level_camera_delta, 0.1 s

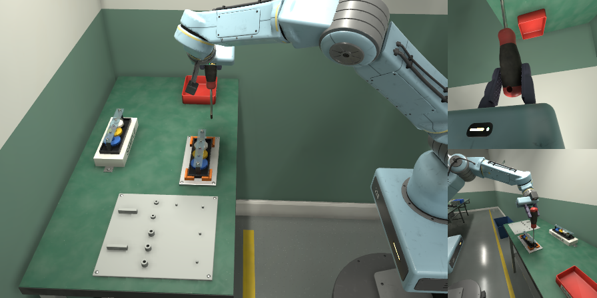R -50 507 935, 2 76 65, -100 0 4, 32. Base. Camera 741, 0 65 76, 100 0 0

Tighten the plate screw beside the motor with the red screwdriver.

R499530500500500500469 B500500500
